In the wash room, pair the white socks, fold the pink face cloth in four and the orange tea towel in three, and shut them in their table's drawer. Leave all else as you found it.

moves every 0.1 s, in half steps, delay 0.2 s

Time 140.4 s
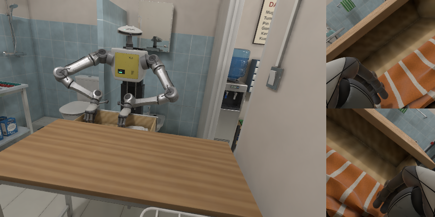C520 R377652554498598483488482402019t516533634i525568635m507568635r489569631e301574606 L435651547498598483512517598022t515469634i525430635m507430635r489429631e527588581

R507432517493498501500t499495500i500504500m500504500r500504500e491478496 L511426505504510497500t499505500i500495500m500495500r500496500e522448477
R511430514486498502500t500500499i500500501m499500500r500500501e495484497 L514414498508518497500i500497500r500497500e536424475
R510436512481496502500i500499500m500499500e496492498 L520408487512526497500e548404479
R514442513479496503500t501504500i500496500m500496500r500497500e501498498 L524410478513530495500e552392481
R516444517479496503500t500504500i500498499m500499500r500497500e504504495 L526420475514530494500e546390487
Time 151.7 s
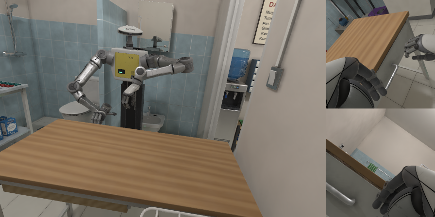C520 R399642524497564423498423436015t516535634i525567636m507567635r489567632e324603611 L451601535508599511563487577035t514475634i525424635m507424635r489423631e546528576

hold
R499498502
hold
hold
hold
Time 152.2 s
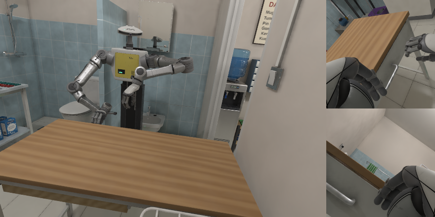C520 R399642525497564423498423436031t515527634i525575636m507575635r489575632e323603611 L451601535508599511562487577035t514475634i525424635m507424635r489423631e546529576

hold
hold
hold
hold
hold
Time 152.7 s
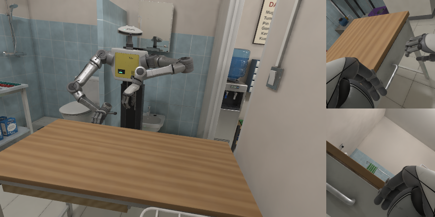C520 R399642525497564423498423436031t515527634i525575636m507575635r489575632e323603611 L451601535508599511562487577035t514475634i525424635m507424635r489423631e546529576

done
